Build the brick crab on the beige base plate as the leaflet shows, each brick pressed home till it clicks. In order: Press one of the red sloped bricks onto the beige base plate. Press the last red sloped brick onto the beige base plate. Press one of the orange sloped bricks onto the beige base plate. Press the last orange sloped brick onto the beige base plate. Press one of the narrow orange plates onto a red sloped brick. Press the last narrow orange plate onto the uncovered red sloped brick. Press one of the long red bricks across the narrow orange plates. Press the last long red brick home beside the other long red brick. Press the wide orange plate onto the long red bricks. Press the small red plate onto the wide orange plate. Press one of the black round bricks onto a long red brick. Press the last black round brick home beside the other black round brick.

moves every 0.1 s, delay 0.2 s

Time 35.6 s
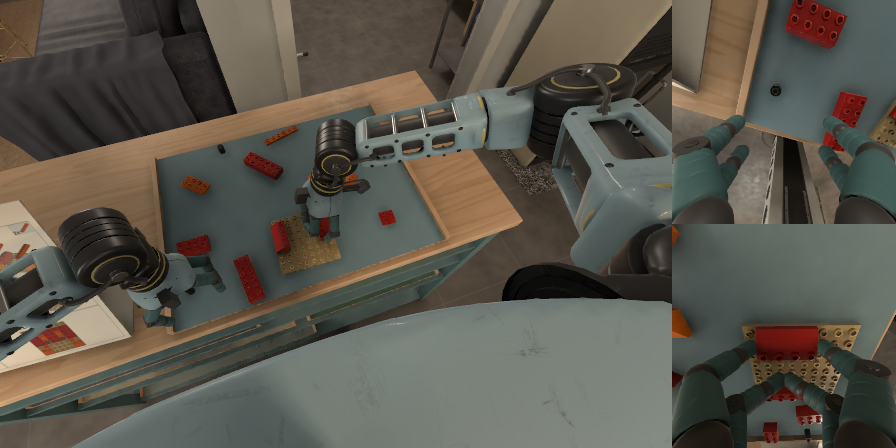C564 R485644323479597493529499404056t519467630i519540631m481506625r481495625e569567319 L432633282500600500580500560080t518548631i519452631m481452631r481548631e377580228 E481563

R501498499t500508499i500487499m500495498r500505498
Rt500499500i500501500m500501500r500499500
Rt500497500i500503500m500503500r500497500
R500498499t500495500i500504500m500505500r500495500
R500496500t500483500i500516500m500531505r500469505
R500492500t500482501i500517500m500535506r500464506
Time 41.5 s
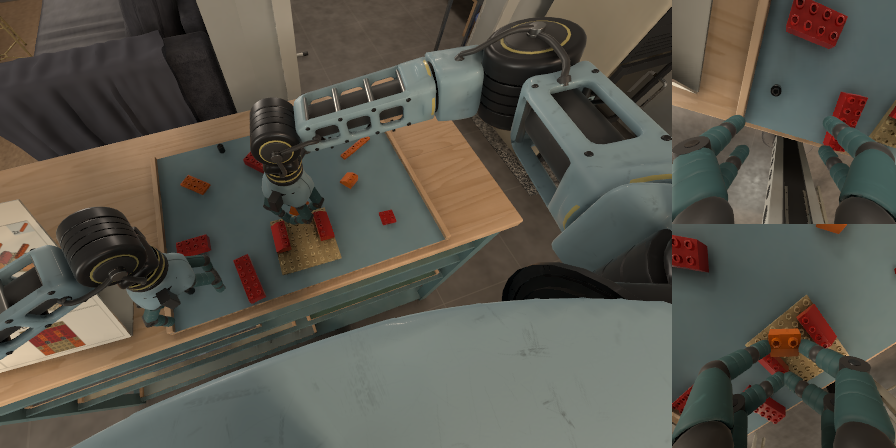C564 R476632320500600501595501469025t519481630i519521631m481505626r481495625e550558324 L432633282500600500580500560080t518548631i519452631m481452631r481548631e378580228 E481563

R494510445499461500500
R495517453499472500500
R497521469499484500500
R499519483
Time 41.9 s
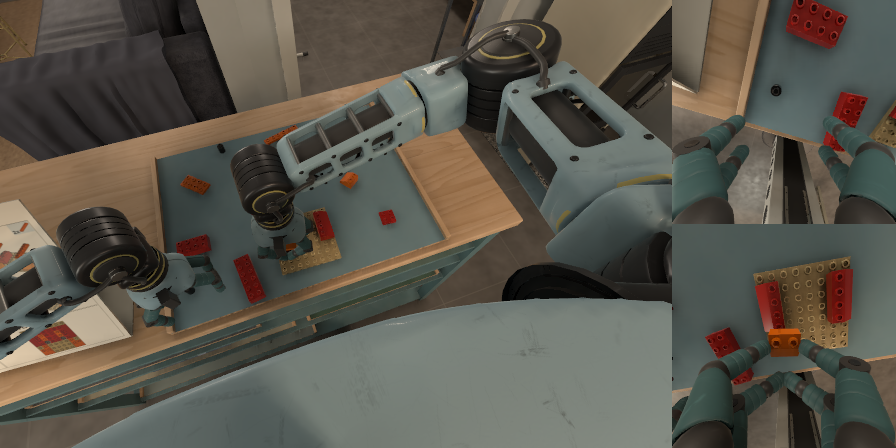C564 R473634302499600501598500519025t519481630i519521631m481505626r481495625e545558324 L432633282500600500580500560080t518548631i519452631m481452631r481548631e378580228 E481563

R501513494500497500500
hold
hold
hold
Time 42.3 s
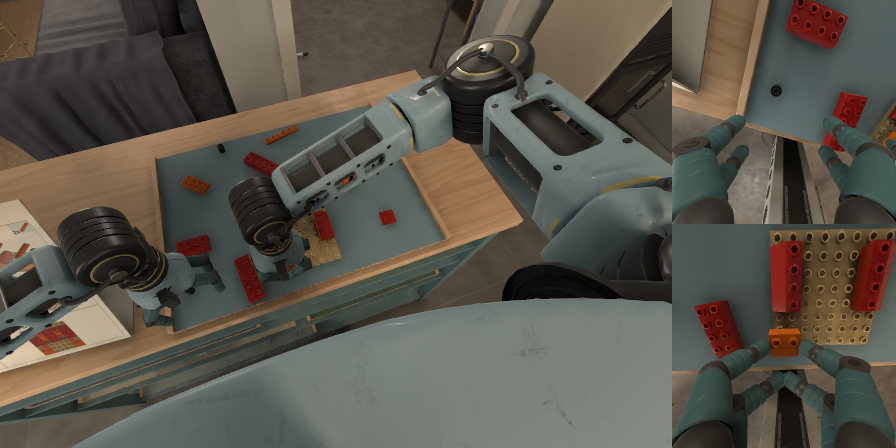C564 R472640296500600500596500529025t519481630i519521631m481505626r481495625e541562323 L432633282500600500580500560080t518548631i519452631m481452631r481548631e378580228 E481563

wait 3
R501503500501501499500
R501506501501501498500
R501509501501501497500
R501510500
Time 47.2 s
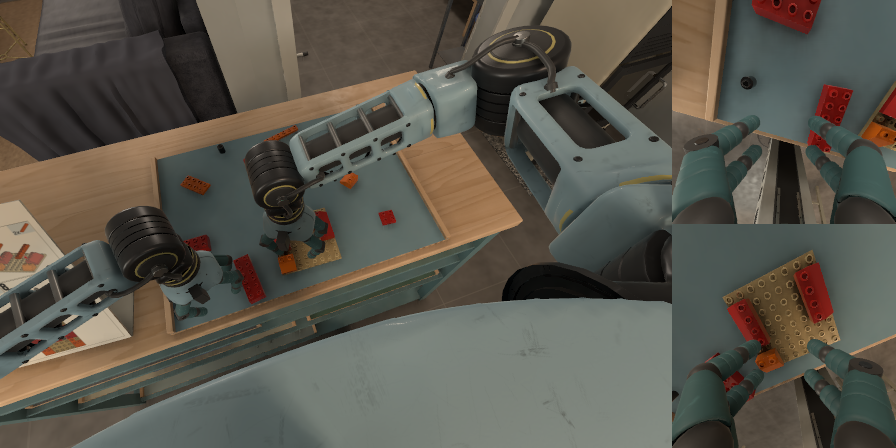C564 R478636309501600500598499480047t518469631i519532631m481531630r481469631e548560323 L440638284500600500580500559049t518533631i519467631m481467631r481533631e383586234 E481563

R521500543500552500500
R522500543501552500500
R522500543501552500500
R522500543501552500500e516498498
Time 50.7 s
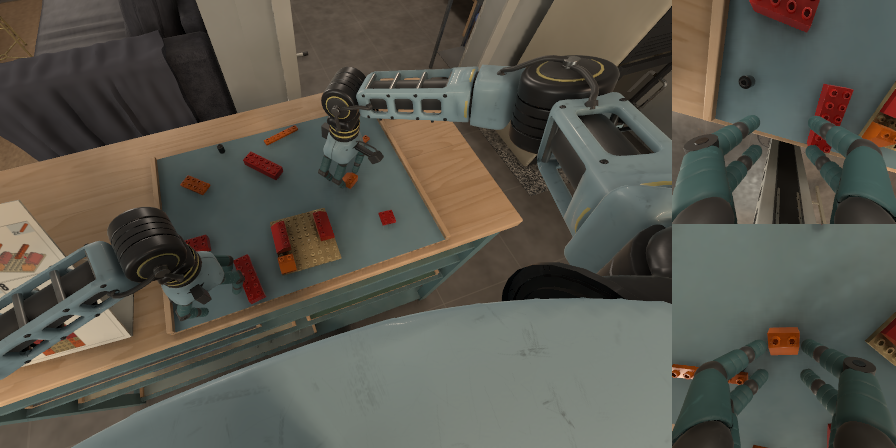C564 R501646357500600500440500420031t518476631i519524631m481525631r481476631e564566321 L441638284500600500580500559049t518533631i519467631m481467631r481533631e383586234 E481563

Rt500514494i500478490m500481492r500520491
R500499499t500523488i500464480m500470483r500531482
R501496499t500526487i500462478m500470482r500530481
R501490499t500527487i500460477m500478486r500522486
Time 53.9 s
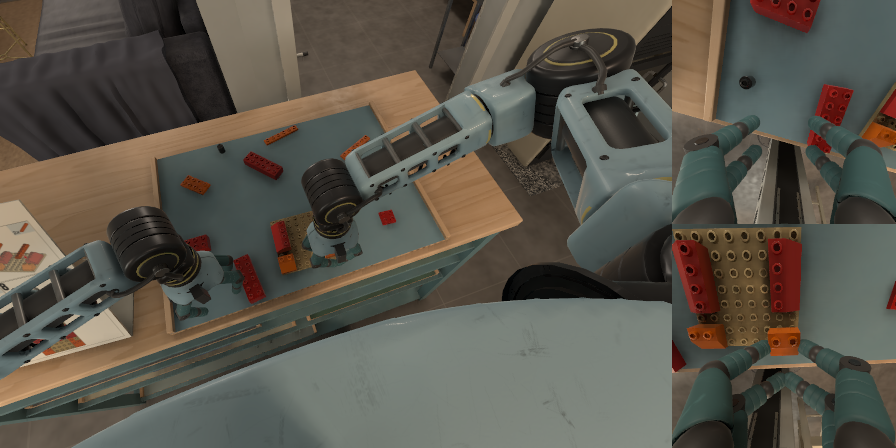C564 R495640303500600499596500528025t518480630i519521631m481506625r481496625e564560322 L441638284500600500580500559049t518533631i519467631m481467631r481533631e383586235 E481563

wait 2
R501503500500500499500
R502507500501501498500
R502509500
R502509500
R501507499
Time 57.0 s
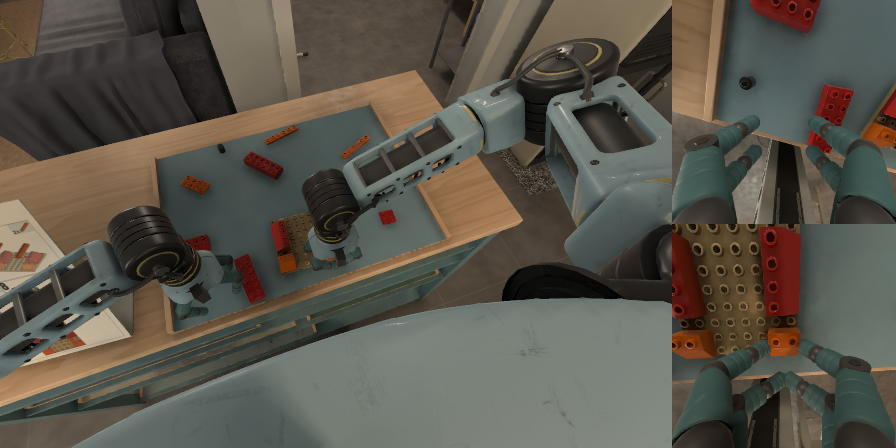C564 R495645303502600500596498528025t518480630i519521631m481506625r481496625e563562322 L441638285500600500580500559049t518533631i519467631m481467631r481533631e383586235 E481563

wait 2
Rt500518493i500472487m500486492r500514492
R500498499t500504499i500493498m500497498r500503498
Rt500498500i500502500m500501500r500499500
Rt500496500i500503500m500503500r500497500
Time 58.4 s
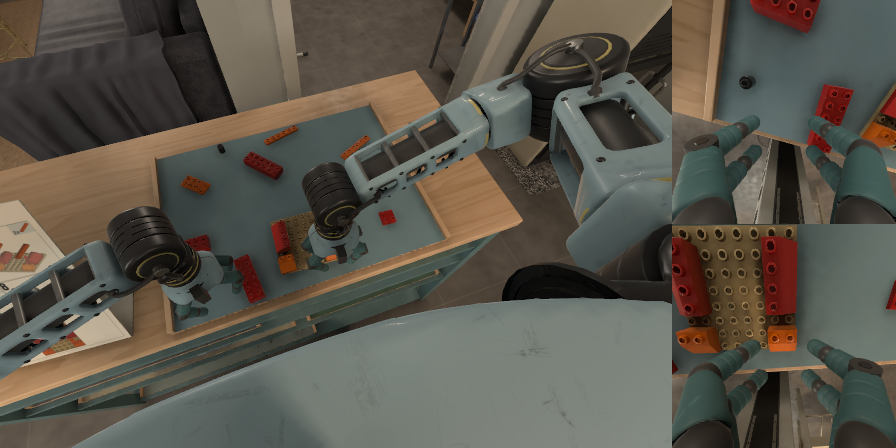C564 R496641304502600500596498527047t518468631i519532631m481528631r481472631e565561322 L441638284500600500580500559049t518533631i519467631m481467631r481533631e383586235 E481563

R565493534500531500500e568487469
R569498536500533500500r500499500e564489463
R569499537500534500500
R569500537500534500500
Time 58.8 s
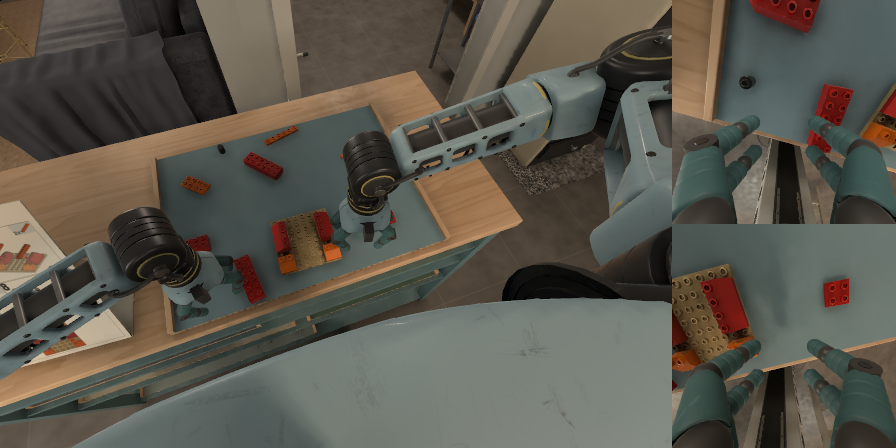C564 R511635312501600499600499503047t518469631i519532631m481531631r481469631e583556316 L441638284500600500580500559049t518533631i519467631m481467631r481533631e383586235 E481563

R569500537500534499500
R570500537501534499500
R570500536501534499500
R569500536501534499500
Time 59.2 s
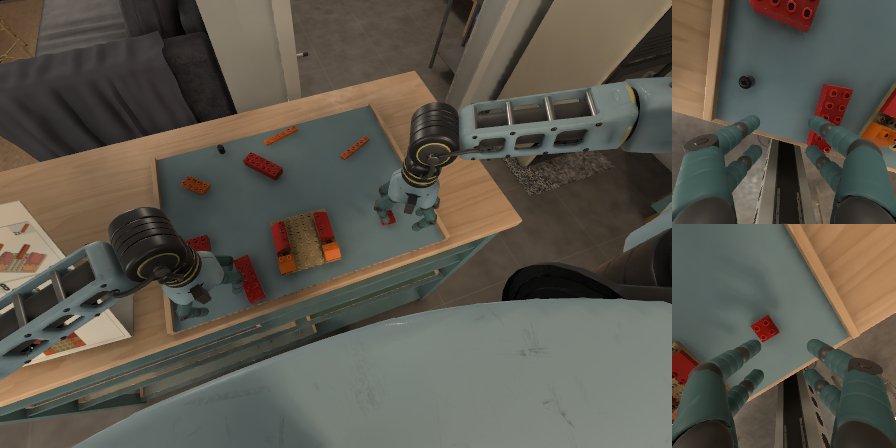C564 R533635324500600499594499466047t518469631i519532631m481531631r481469631e601553302 L440638284500600500580500559049t518533631i519467631m481467631r481533631e383586235 E481563

R569500537501534499500
R569500537501534499500
R569500537501533499500
R568500536501533500500
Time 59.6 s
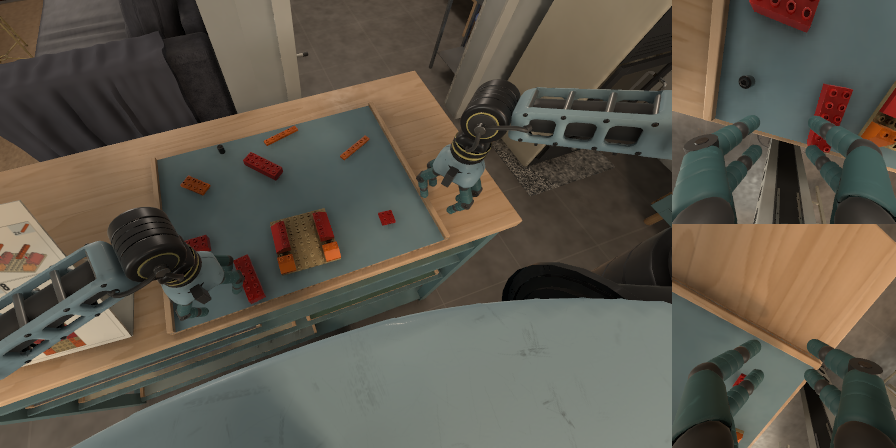C564 R555636336500600499574499433047t518469631i519532631m481531631r481469631e609552290 L440638285500600500580500559049t518533631i519467631m481467631r481533631e382586235 E481563

R563502533501531500500
R554505529501527499500
R539509521500521499500
R524512513500515499500
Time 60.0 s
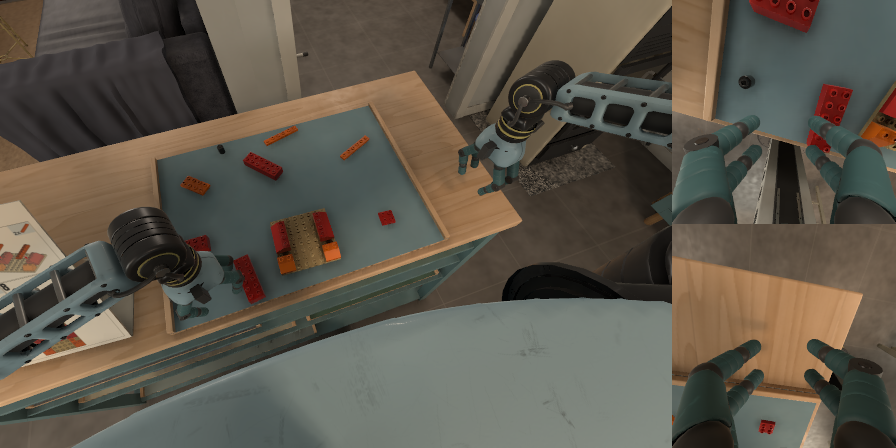C564 R577636347499600499545500411047t518469631i519532631m481531631r481469631e612552285 L440638285500600500580500559049t518533631i519467631m481467631r481533631e382586235 E481563

R511510506501509499500
hold
hold
hold
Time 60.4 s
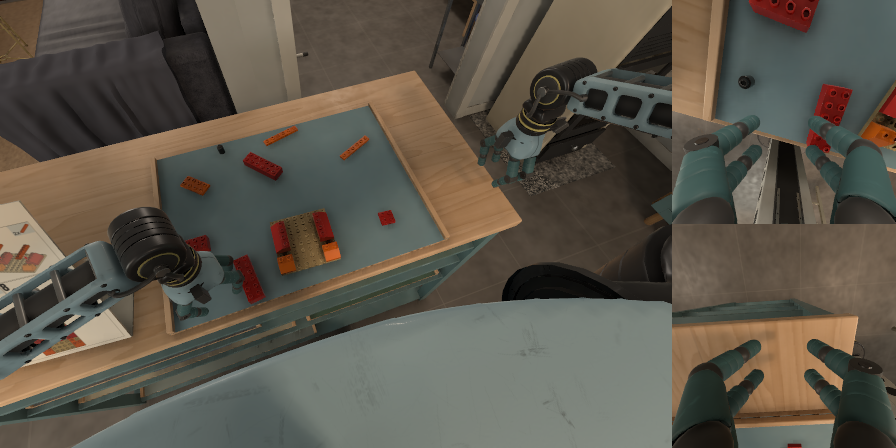C564 R588639353499600499526499404047t518469631i519532631m481531631r481469631e611552287 L440638284500600500580500559049t518533631i519467631m481467631r481533631e382586234 E481563

hold
hold
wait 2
R498499499
hold
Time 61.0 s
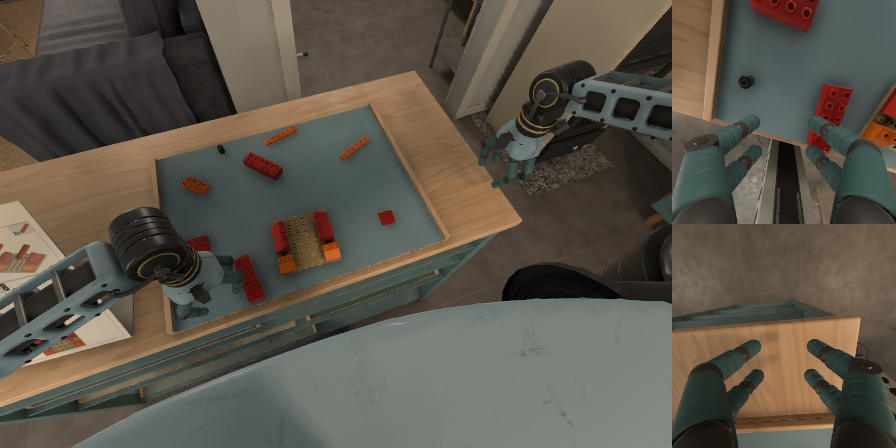C564 R588640353500600500525500403047t518469631i519532631m481531631r481469631e611552287 L440638284500600500580500559049t518533631i519467631m481467631r481533631e382586235 E481563

R498499499
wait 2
B500500503
B500500513
B500500528
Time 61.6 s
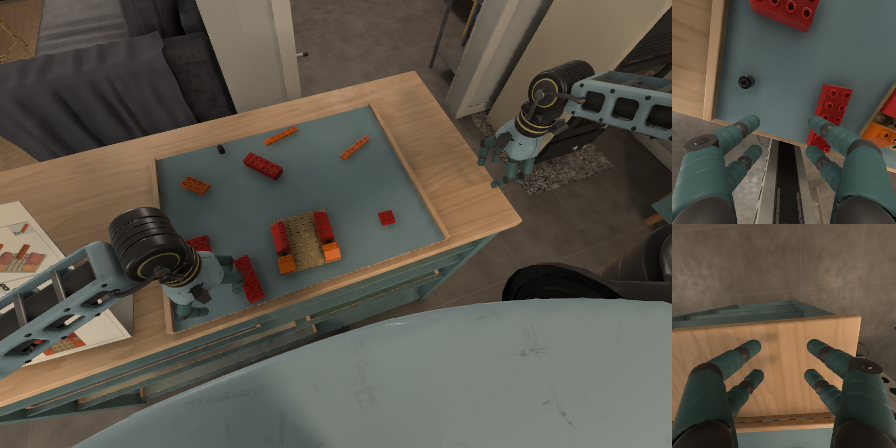C564 R588640353500600500525500403047t518469631i519532631m481531631r481469631e611552287 L440638284500600500580500559049t518533631i519467631m481467631r481533631e382586235 E481563

B500500544
B500500557
B500500567
B500500574
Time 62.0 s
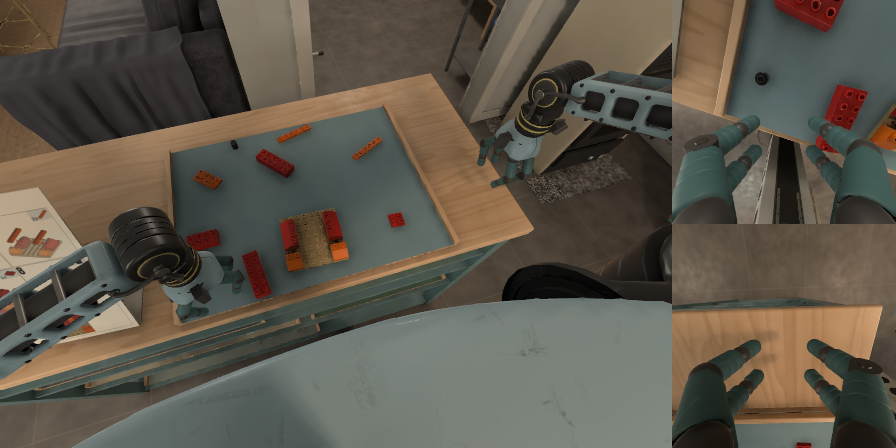C564 R587640353500600500525500403047t518469631i519532631m481531631r481469631e610552287 L440638285500600500580500559049t518533631i519467631m481467631r481533631e382586235 E481563

B500500577
B500500578
B500500575
B500500569
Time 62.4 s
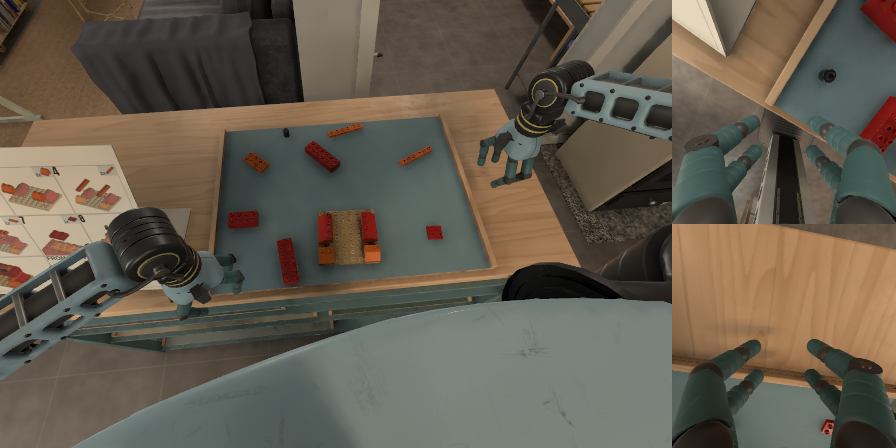C564 R588640353500600500525500403047t518469631i519532631m481531631r481469631e611552287 L440638284500600500580500559049t518533631i519467631m481467631r481533631e382586234 E481563

B500500559
B500500547
B500500533
B500500518
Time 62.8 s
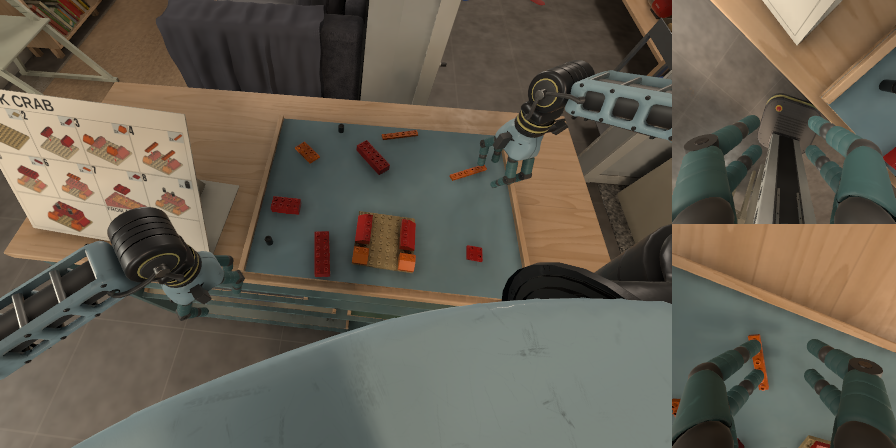C564 R588640353500600500525500403047t518469631i519532631m481531631r481469631e611552287 L440638284500600500580500559049t518533631i519467631m481467631r481533631e383586234 E481563

hold
hold
B500500500
Rt500498501i500502501m500503501r500497501
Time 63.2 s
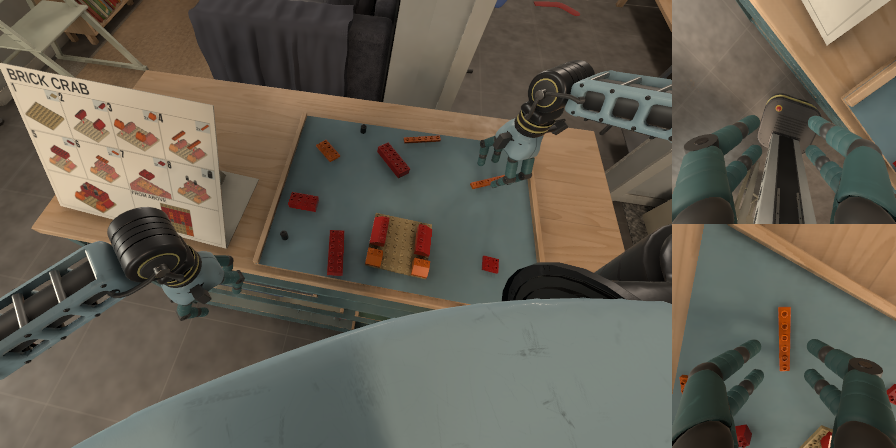C564 R588640353500600500525500403047t518469631i519532631m481531631r481469631e611552287 L440638284500600500580500559049t518533631i519467631m481467631r481533631e383586235 E481563

Rt500489502i500511502m500512502r500488502
Rt500479502i500523502m500524502r500476502
Rt500472500i500529500m500530500r500470500
Rt500478498i500526498m500526498r500474498
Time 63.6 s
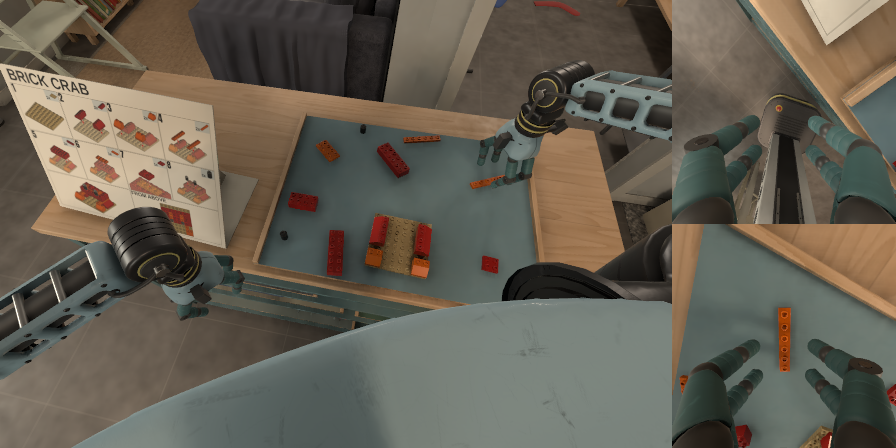C564 R588640353500600500525500403052t518466632i519534632m481534632r481466632e611552287 L440638284500600500580500559049t518533631i519467631m481467631r481533631e382586235 E481563

Rt500484498
Rt500492498
hold
Rt500500499i500500499m500499500r500501500
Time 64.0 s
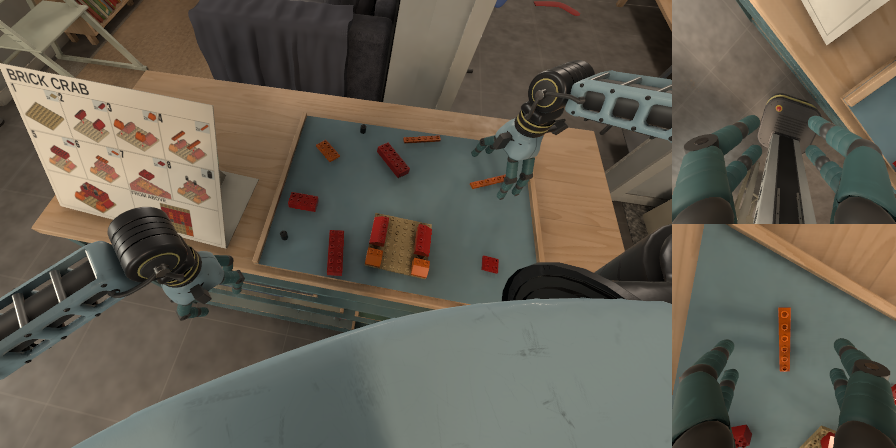C564 R588640353500600500525500403109t518438632i519563632m481563632r481437632e610552287 L440638284500600500580500559049t518533631i519467631m481467631r481533631e382586235 E481563

Rt500512500i500488500m500488500r500512500
R500500499
R501501499t500512500i500488500m500488500r500511500
Rt500511500i500489500m500489500r500511500
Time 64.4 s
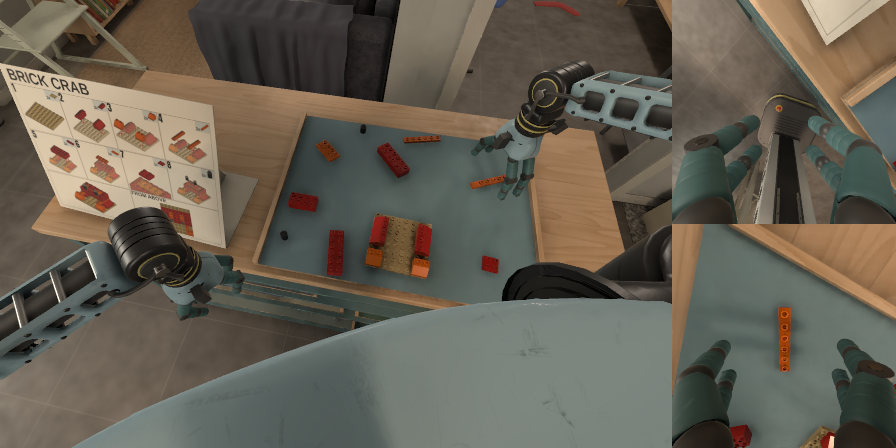C564 R588640353500600500525500403104t518440631i519560631m481560631r481440632e611552287 L440638284500600500580500559049t518533631i519467631m481467631r481533631e382586235 E481563

R501501499t500511498i500489499m500489498r500511499
R501501499t500511493i500489494m500489494r500511495
R501501499t500513486i500488488m500488487r500511488
R501501499t500516483i500483482m500484483r500517482
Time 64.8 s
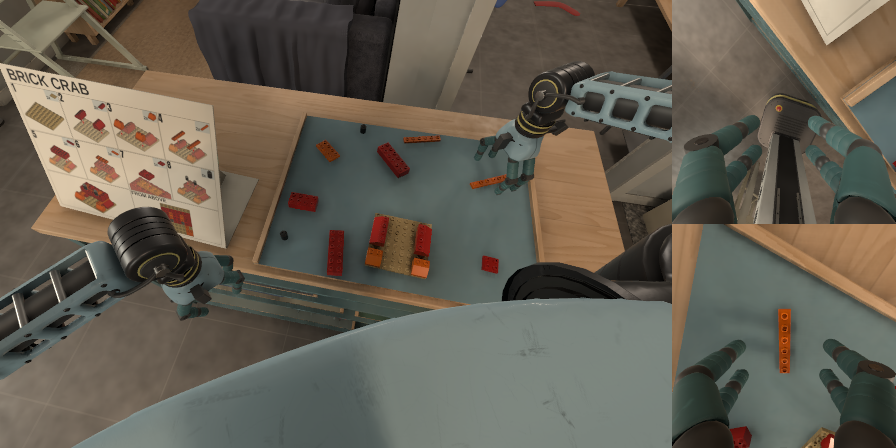C564 R588641353500600500525500403076t518454631i519547631m481547631r481453631e610552288 L440638284500600500580500559049t518533631i519467631m481467631r481533631e382586235 E481563

R501501498t500513486i500486485m500486485r500514484
R502501498t500510490i500489488m500489489r500512488
Rt500508494i500492492m500491492r500509492
R501501499t500501499i500497498m500497498r500503498
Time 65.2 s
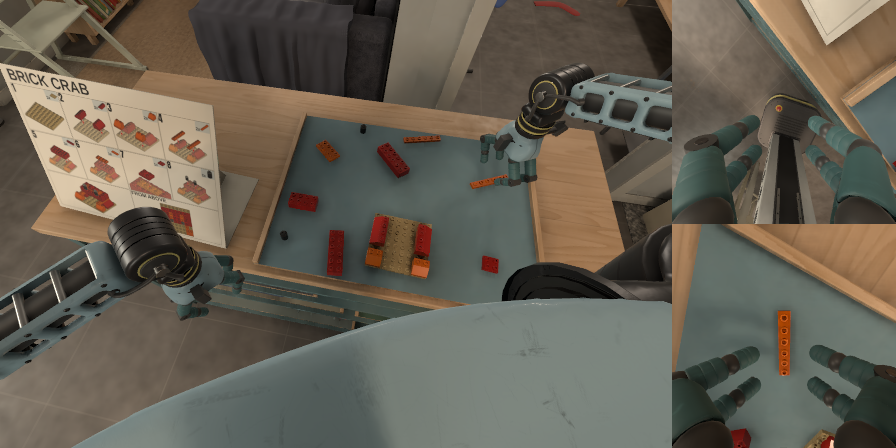C564 R589641353500600500525500403042t519472613i519530615m481530615r481470615e610553288 L440638284500600500580500559049t518533631i519467631m481467631r481533631e382586235 E481563

R500505499t500506497i500489495m500489495r500511495
R499512499t500502500i500497499m500497499r500503499
R499517499
R499520499
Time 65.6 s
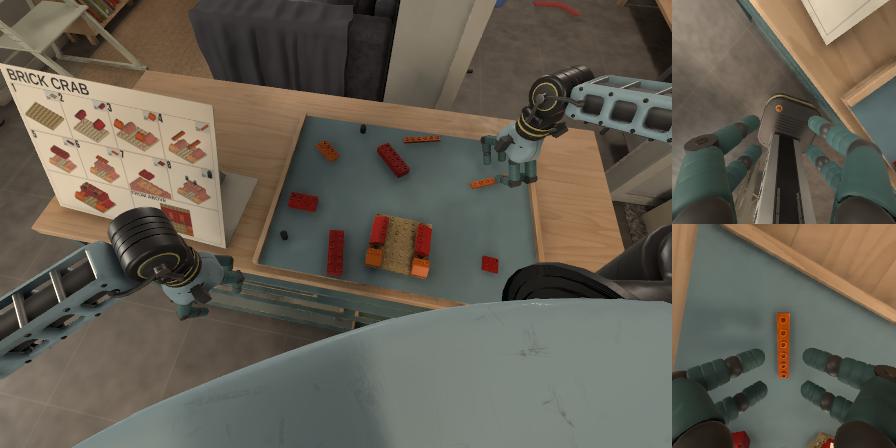C564 R589642353500600500525500403028t518477609i519522609m481522609r481478610e610553288 L440638285500600500580500559049t518533631i519467631m481467631r481533631e382586235 E481563

R499519499t500499500
R499518499
R499515498
R499512499
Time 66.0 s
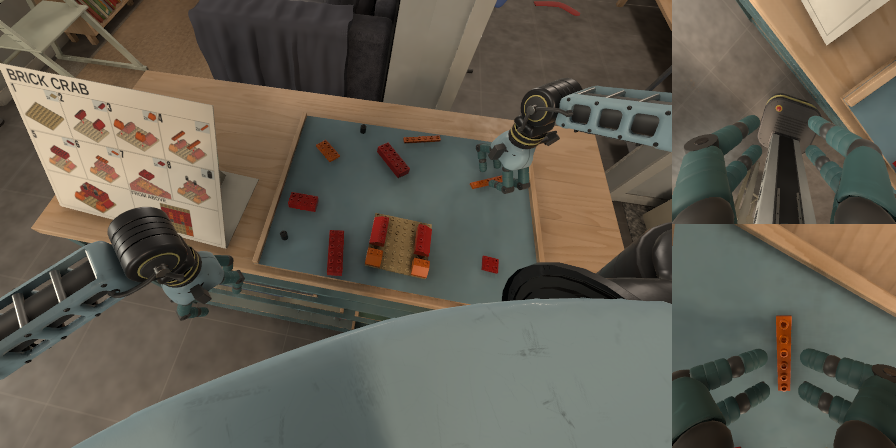C564 R589649353500600500525500403027t519478609i519522609m481521609r481478609e609554290 L440638284500600500580500559049t518533631i519467631m481467631r481533631e382586235 E481563

R499509498
R500506499
R500503499
hold
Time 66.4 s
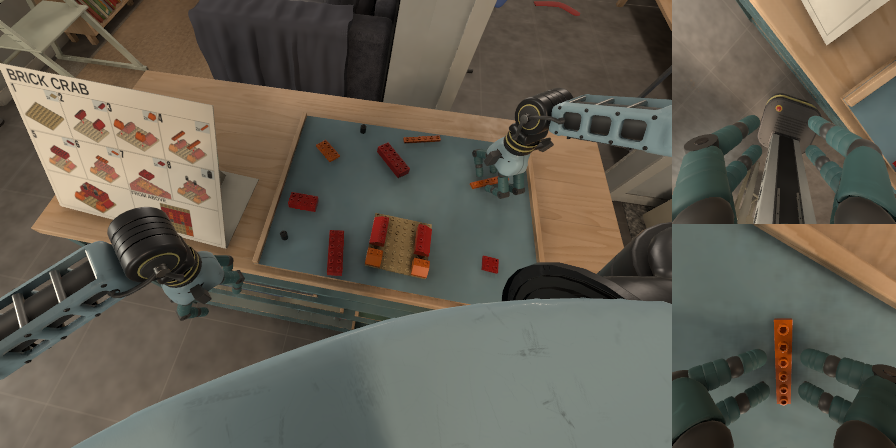C564 R589653353500600500525500403028t519478609i519522609m481522609r481478609e608555292 L440638284500600500580500559049t518533631i519467631m481467631r481533631e382586235 E481563

R499500499
hold
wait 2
R500499499t500505500i500495500m500495500r500505500
R501499499
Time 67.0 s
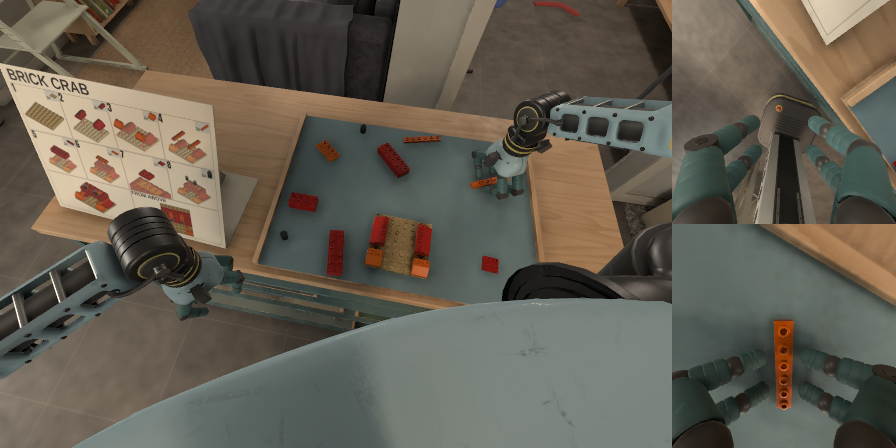C564 R589654353500600500525500403028t519478609i519522609m481522609r481478609e607556292 L440638284500600500580500559049t518533631i519467631m481467631r481533631e382586235 E481563

Rt500505500i500495500m500495500r500505500
Rt500505500i500495500m500495500r500505500
Rt500505500i500495500m500495500r500505500
Rt500505500i500495500m500495500r500505500
Rt500505500i500495500m500495500r500505500
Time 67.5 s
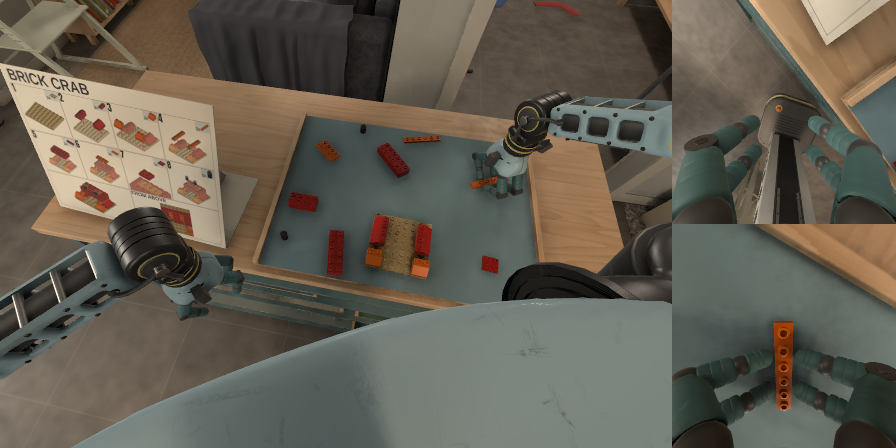C564 R589654353500600500525500403017t519483609i519517609m481516609r481483609e607556292 L440638284500600500580500559049t518533631i519467631m481467631r481533631e382586235 E481563

Rt500501500i500499500m500499500r500501500
Rt500501499i500498498m500498498r500502498
Rt500501498i500497497m500496497r500504497
Rr500504497
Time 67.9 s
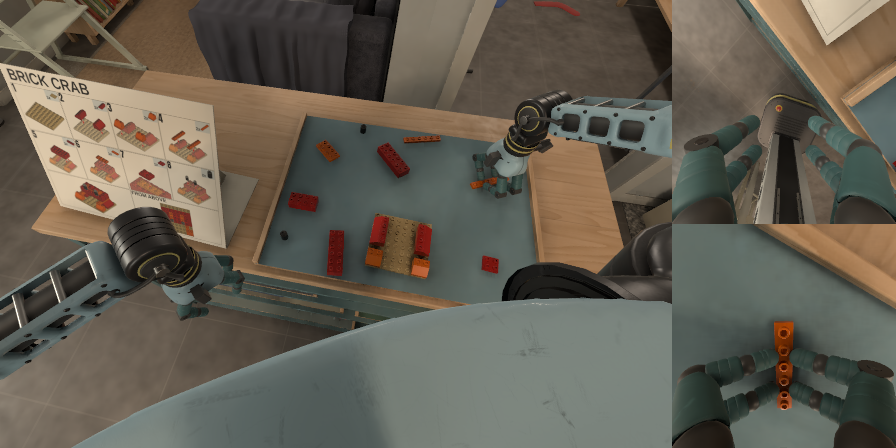C564 R589654353500600500525500403008t519488609i519512608m481512609r481488609e607556292 L440638285500600500580500559049t518533631i519467631m481467631r481533631e382586235 E481563

Rt500503499i500496498r500504498
R499498499
R499497499i500498500
R499495499i500497499
R500492499t500501499
R500487499
R498482497
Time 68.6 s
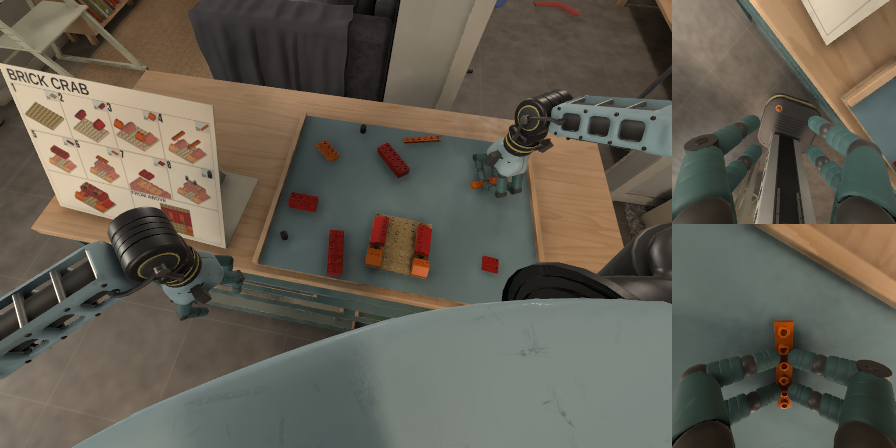C564 R589653353500600500525500403006t519489608i519511608m481511608r481489608e608556292 L440638284500600500580500559049t518533631i519467631m481467631r481533631e382586235 E481563

R492474492500497500500
R482469483500492500500
R467470470500482500500
R454477458500472500500
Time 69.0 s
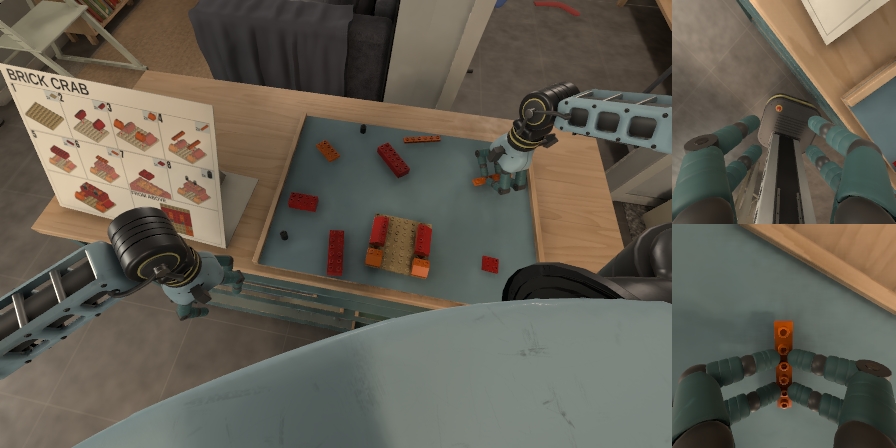C564 R589648353500600500526500403006t519489608i519511608m481511608r481489608e609554290 L440638284500600500580500559049t518533631i519467631m481467631r481533631e382586235 E481563

R445486450500465500500
R441493446499462500500
R439498445499461500500
R438499445499461500500
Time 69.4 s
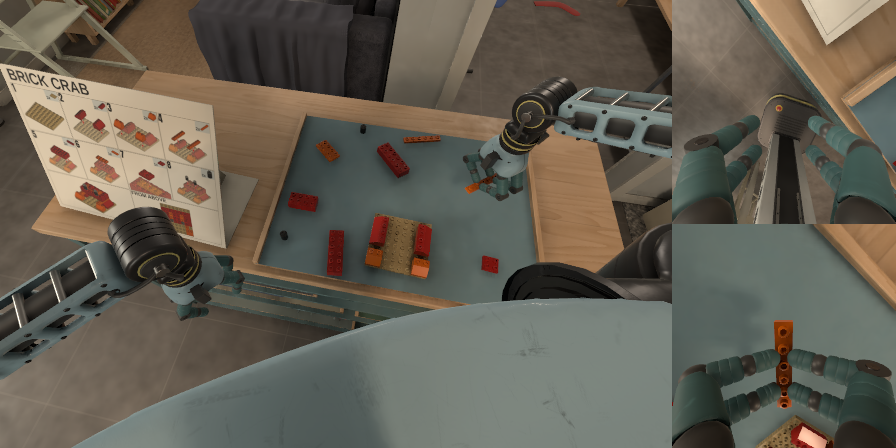C564 R576640342500600501549501413006t519489608i519511608m481511608r481489608e613552283 L440638285500600500580500559049t518533631i519467631m481467631r481533631e382586235 E481563

R438500444499461501500
R439500445499461501500
R445501450499465501500
R454502457499471501500e485508526
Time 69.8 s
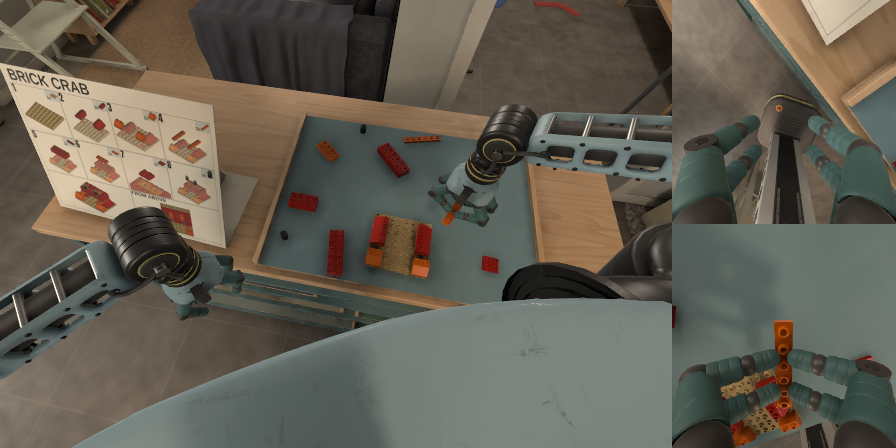C564 R557640325501600501581500441006t519489608i519511608m481511608r481489608e612552284 L440638285500600500580500559049t518533631i519467631m481467631r481533631e383586235 E481563

R469506470499481500500
R482509483
R493509492
R498506497500499501500
